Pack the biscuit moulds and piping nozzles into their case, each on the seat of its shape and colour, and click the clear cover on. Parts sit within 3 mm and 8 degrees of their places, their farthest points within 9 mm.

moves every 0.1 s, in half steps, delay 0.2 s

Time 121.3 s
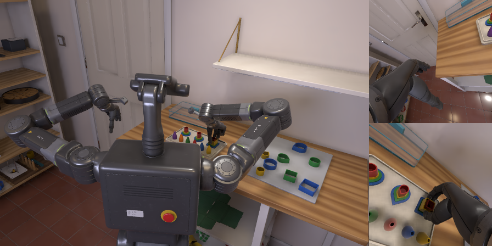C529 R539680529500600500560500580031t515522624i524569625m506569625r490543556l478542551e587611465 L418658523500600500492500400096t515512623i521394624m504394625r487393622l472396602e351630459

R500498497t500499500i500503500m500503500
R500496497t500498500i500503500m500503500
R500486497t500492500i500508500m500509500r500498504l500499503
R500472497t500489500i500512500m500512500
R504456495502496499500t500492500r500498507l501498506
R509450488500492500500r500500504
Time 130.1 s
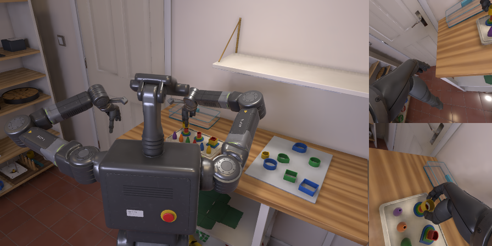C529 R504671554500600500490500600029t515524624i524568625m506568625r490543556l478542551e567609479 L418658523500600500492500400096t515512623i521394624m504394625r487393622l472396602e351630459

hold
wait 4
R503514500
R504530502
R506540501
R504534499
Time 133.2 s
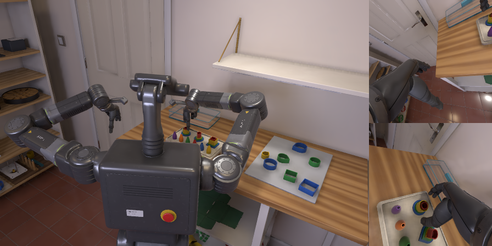C529 R507672553500600500491500600070t515505624i524589625m506589625r490541563l479540556e569610478 L418658523500600500492500400096t515512623i521394624m504394625r487393622l472396602e351630459

R605494456e583500438
R620498450r500500502l500500502e594512425
R628502446r500499501e593518415
R631500447r500499501l501500501e585524411
R628500446e577530407
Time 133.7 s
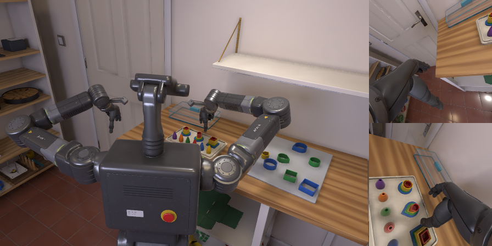C529 R531669543500600500490500600071t515503624i524590625m506590625r490541565l478540559e587610465 L418658523500600500492500400096t515512623i521394624m504394625r487393622l472396602e351631459

R628502446e571536402
R628500446e559538403
R628500446e551542402
R628500446e540544408
R626500448e531542413
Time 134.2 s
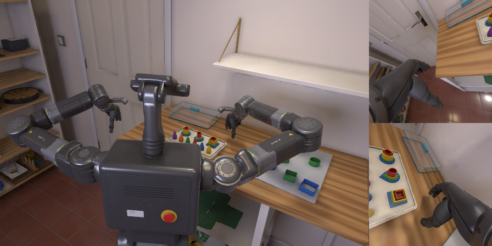C529 R564670530500600500490500600071t515503624i524590625m506590625r490540566l479540559e606618441 L418658523500600500492500400096t515512623i521394624m504394625r487393622l472396602e351631459

R628500449
R626502448
R628502446
R626500448
R628500449
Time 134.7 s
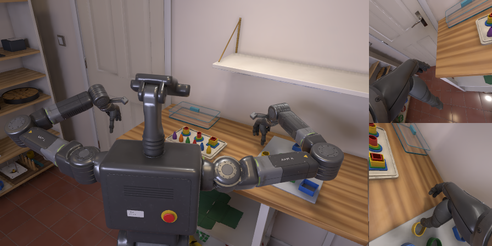C529 R597671517499600500491500600071t515503624i524590625m506590625r490540566l479540559e614629418 L419658523500600500492500400096t515512623i521394624m504394625r487393622l472396602e351630459

R626500448
R625500449
R625502449
R622506451
R610514455
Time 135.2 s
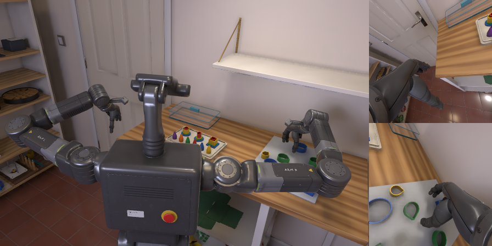C529 R630671504499600500491500600071t515503624i524590625m506590625r490540566l479540559e615637407 L419658523500600500492500400096t515512623i521394624m504394625r487393622l472396602e351630459

R590520463
R568518473
R545514480
R521506491
hold
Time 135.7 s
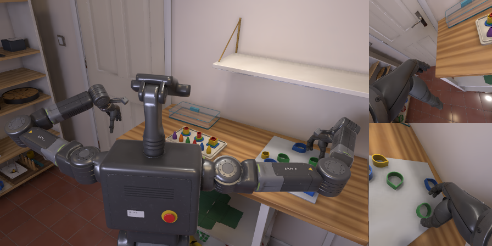C529 R654676494499600500491500600071t515503624i524590625m506590625r490540566l479540559e615636408 L419658523500600500492500400096t515512623i521394624m504394625r487393622l472396602e351630459

R498498501
hold
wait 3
R494496502
hold
R496498501
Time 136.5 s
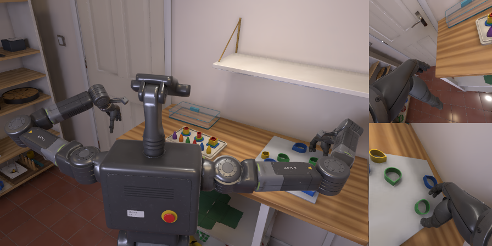C529 R656676493500600500490500600071t515503624i524590625m506590625r490540566l479540559e615636409 L419658523500600500492500400096t515512623i521394624m504394625r487393622l472396602e351630459

R497498500
hold
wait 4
R496514498t500507500i500494500m500494500
R496528498t500512500i500489500m500489500
R498534497t500513500i500488500m500488500
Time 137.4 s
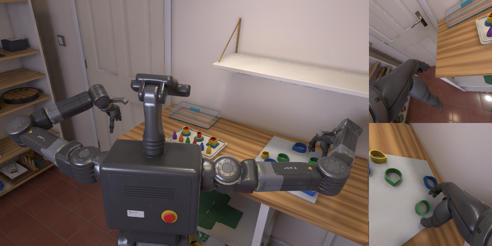C529 R655676493500600500490500600071t515503624i524590625m506590625r490540566l479540559e615636408 L419658523500600500492500400096t515512623i521394624m504394625r487393622l472396602e351630459

R497528500t500506500i500493500
R497520500t501504500i500498500m500499500r500500499
R497512500t500499500i500498500m500498500r500501500
Rt500503500i500496500m500496500r500500501
Rt500501500i500499500m500499500r500500501
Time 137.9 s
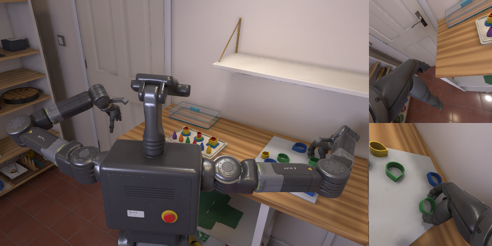C529 R655684493500600500491500600047t515516624i524578625m506578625r490540566l479540559e615637407 L419658523500600500492500400096t515512623i521394624m504394625r487393622l472396602e351630459

Rt500507499i500497499m500498499r500500499
Rt501512498i500495499m500496498r500500497l500500497
Rt501514498i499493499m500494498
Rm500494499r500500497
Rt501513498i499492499m500493499r500500497l501500498
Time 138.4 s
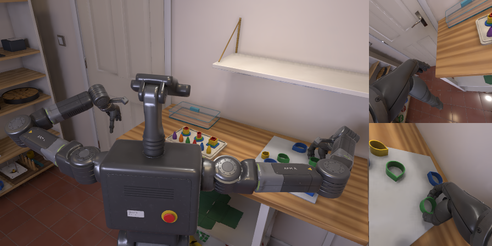C529 R655685493500600500490500600042t515518624i524575625m506576625r490540565l479540558e615637407 L419658523500600500492500400096t515512623i521394624m504394625r487393622l472396602e351630459

Rr500500497l501501498
Rr500500497l501501498
Rr500500497l500500498
hold
R497486500r500501497l500500498
R497466500
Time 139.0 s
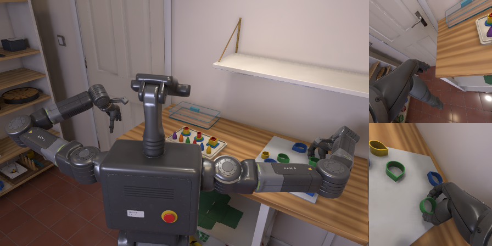C529 R655685493500600500490500600041t515519624i524575625m506575625r490540560l479540554e615637407 L419658523500600500492500400096t515512623i521394624m504394625r487393622l472396602e351630459

R496444501
R492428503r499501499l500501499
R481430508
R463446514
R437470523r500501499
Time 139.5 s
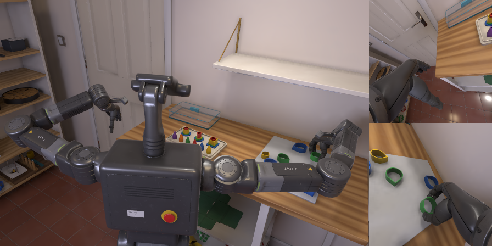C529 R655675493500600500490500600041t515519624i524575625m506575625r490541557l479541552e615636408 L419658523500600500492500400096t515512623i521394624m504394625r487393622l472396602e351630459

R411486536
R390496545
R376498548
R370498550
R366498553
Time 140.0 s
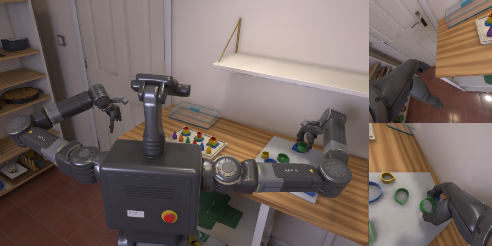C529 R637668500500600500491500600041t515519624i524575625m506575625r490542556l478541551e615636407 L419658523500600500492500400096t515512623i521394624m504394625r487393622l472396602e351630459

R368498552
R369498553e496478546
R369498553e494468555 Le497496500
R368498552e490466566
R368498552e485462575
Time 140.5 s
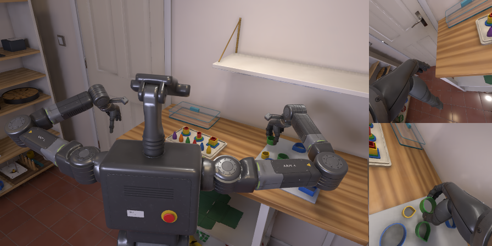C529 R604668513500600500490500600041t515519624i524575625m506575625r490542556l478541551e615633414 L419658523500600500492500400096t515512623i521394624m504394625r487393622l472396602e351630459

R368498552
R368496552
R370498550
R371498552e452462598
R370498550e442460598
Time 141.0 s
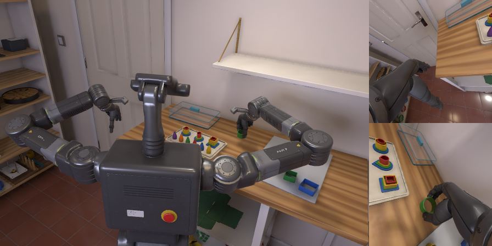C529 R571668527500600500490500600041t515519624i524575625m506575625r490542556l478541551e610624434 L418658523500600500492500400096t515512623i521394624m504394625r487393622l472396602e351630459

R370498550e430464600
R370498550
R370498550
R371496549
R379498546e406486575
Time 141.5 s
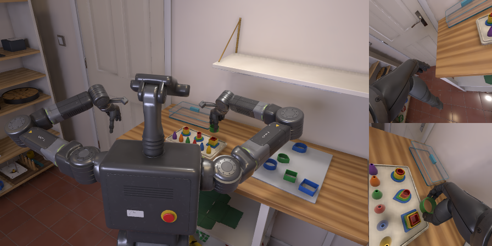C529 R537668541500600499490501600041t515519624i524575625m506575625r490542556l478541551e594615459 L418658523500600500492500400096t515512623i521394624m504394625r487393622l472396602e351631459

R392498541e409488563
R418506531e426498548
R445514520
R473516511
R492508503t500513498r500501500
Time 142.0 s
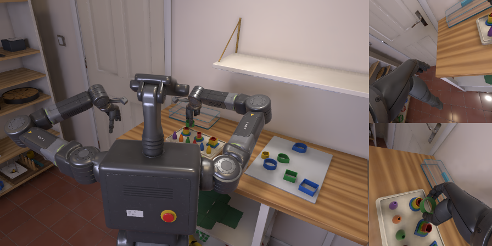C529 R508669552500600499490501600041t515519624i524575625m506575625r490542556l478541551e572613477 L418658523500600500492500400096t515512623i521394624m504394625r487393622l472396602e351631459

hold
hold
hold
hold
hold
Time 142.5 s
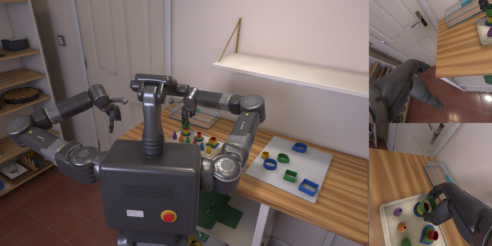C529 R504671554500600500491500600041t515519624i524575625m506575625r490543556l478541551e568614480 L418658523500600500492500400096t515512623i521394624m504394625r487393622l472396602e351631459

R503498498
R506498495
hold
hold
hold
hold
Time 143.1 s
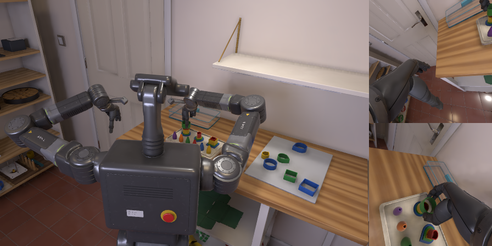C529 R505671553500600500490500600041t515519624i524575625m506575625r490543556l478541551e569614479 L418658523500600500492500400096t515512623i521394624m504394625r487393622l472396602e351631459

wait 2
R503516498
R504534499
R504546499
R502538499
R500530497
R500518497
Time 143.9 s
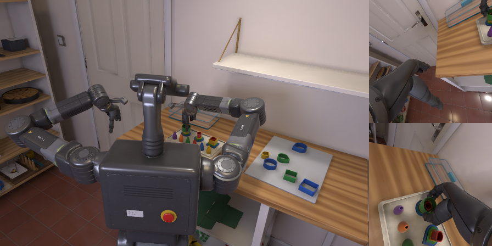C529 R505677554500600500490500600041t515519624i524575625m506575625r490543556l478541551e569617480 L418658523500600500492500400096t515512623i521394624m504394625r487393622l472396602e351631459

R500508497
hold
R502498499
hold
R503498498
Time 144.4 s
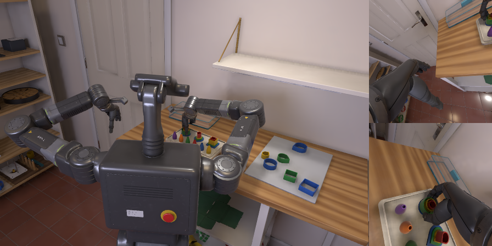C529 R505682554500600500490500600041t515519624i524575625m506575625r490543556l478541551e569620481 L418658523500600500492500400096t515512623i521394624m504394625r487393622l472396602e351631459

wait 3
Rt500507499i500497499m500497499
R502496499t500501500i500499500m500499500
Rt500499500i500501500m500501500e496494501
Rt500498500i500502500m500502500
Rt500498500i500502500m500503500
R502496496t500498500i500503500m500503500
R502484496t500492500i500508500m500508500r500499502l500499502
